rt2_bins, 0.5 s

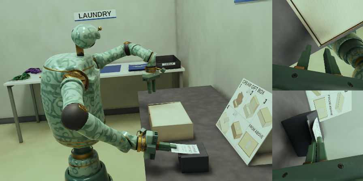R 482 -400 88, 98 -6 -19, 19 -2 98, 0. L 441 165 181, -1 0 -100, -71 -70 1, 30. Base. Camera 350 -1406 638, 0 96 -27, 100 -2 -8

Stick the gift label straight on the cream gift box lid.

0 123 130 162 127 127 128 255 128 128 128 128 128 128 185 128 128 128
